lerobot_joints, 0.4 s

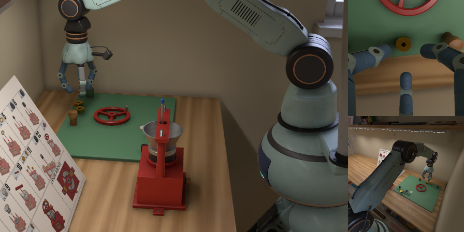R joints 11 43 65 2 65 -63, 602 -122 89, -1 0 -100, 63 78 0, 44, tips 0 -30 146, 26 15 147, -25 15 147. Torso joints 269. Base. Camera 312 1267 692, 0 -90 -44, -100 -3 4
{"j1.pos": 11.4, "j2.pos": 43.3, "j3.pos": 64.6, "j4.pos": 1.9, "j5.pos": 64.8, "j6.pos": -63.4, "grip.pos": 31, "thumb_x.pos": 0.0, "thumb_y.pos": -30.2, "thumb_z.pos": 146.4, "index_x.pos": 25.7, "index_y.pos": 14.8, "index_z.pos": 146.8, "middle_x.pos": -25.5, "middle_y.pos": 15.0, "middle_z.pos": 146.9, "t1.pos": 269.0, "forward.pos": 0.0, "left.pos": 0.0, "turn_left.pos": 0.0}

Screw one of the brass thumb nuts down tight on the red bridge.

{"j1.pos": 11.6, "j2.pos": 44.1, "j3.pos": 63.6, "j4.pos": 1.6, "j5.pos": 64.6, "j6.pos": -64.0, "grip.pos": 31, "thumb_x.pos": 0.0, "thumb_y.pos": -30.6, "thumb_z.pos": 146.9, "index_x.pos": 25.7, "index_y.pos": 14.9, "index_z.pos": 147.1, "middle_x.pos": -25.8, "middle_y.pos": 15.2, "middle_z.pos": 147.0, "t1.pos": 269.1, "forward.pos": 0.0, "left.pos": -0.1, "turn_left.pos": 0.0}
